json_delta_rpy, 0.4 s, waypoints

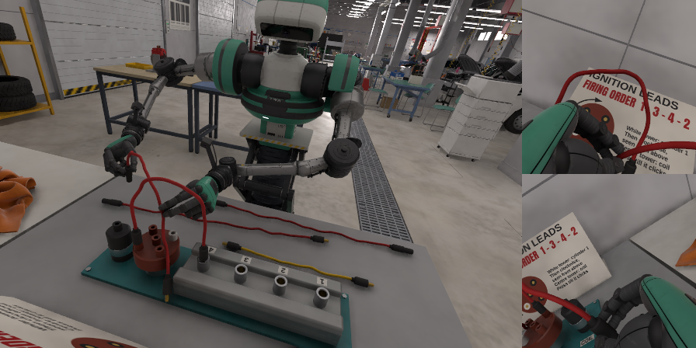R 468 -335 141, 47 78 -40, 86 -52 0, 13, tips 15 34 124, 23 61 125, 6 61 125, -10 43 56, -22 42 51. L 602 -113 162, 74 -58 -33, -67 -62 -41, 0, tips 16 -37 126, 25 -53 126, 6 -52 126, -10 -41 58, -21 -41 53. Base. Camera 989 176 523, -86 -19 -48, -28 95 11

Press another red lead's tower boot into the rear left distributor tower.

{"right": {"position": {"x": 6.3, "y": 23.8, "z": 2.5}, "rotation": {"roll": 1.0, "pitch": -0.5, "yaw": 0.0}, "grip": 0.00, "thumb": {"thumb_x": 2.6, "thumb_y": 26.9, "thumb_z": -11.0}, "index": {"index_x": -1.5, "index_y": -14.1, "index_z": -5.4}, "middle": {"middle_x": -0.4, "middle_y": -12.2, "middle_z": -5.2}, "ring": {"ring_x": 0.3, "ring_y": -0.3, "ring_z": 0.0}, "little": {"little_x": 0.7, "little_y": -0.8, "little_z": 0.8}}, "left": {"position": {"x": -3.7, "y": 7.8, "z": 36.2}, "rotation": {"roll": -0.7, "pitch": 2.7, "yaw": 0.6}, "thumb": {"thumb_x": 5.9, "thumb_y": -48.1, "thumb_z": -29.4}, "index": {"index_x": -8.3, "index_y": 24.6, "index_z": -12.9}, "middle": {"middle_x": -2.1, "middle_y": 21.8, "middle_z": -14.4}, "ring": {"ring_x": 0.0, "ring_y": -0.9, "ring_z": -1.9}, "little": {"little_x": 0.1, "little_y": -0.6, "little_z": -1.2}}, "base": {"forward": 0.1, "left": 0.1, "turn_left": 0.0}}
